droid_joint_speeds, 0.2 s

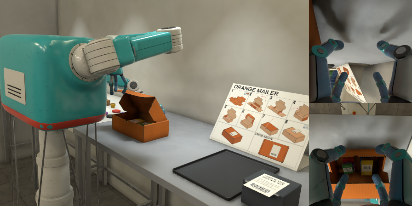R joints 100 25 -75 110 99 -85 64, 304 15 225, 1 0 -100, 74 67 1, 72, tips 0 -42 123, 43 0 123, 0 43 123, -43 0 123. L joints 69 27 -78 60 106 -34 -83, 601 19 49, 27 -64 -72, 46 74 -49, 80, tips 0 47 123, 47 0 123, 0 -46 123, -46 0 123. Torso joints 509. Base. Camera -454 -991 448, 70 68 -21, 71 -71 4

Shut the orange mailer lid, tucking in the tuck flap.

[-0.04, 0.06, -0.03, -0.59, 0.06, -0.09, -0.67, 0.43, 0.000, 0.000, 0.000, 0.000, 0.000, 0.000, 0.000, 0.000, 0.000, 0.000, 0.000, 0.000, 0.00, 0.01, 0.00, 0.01, 0.00, 0.01, 0.01, 0.36, 0.000, 0.000, 0.000, 0.000, 0.000, 0.000, 0.000, 0.000, 0.000, 0.000, 0.000, 0.000, 0.001, 0.000, 0.000, 0.00]
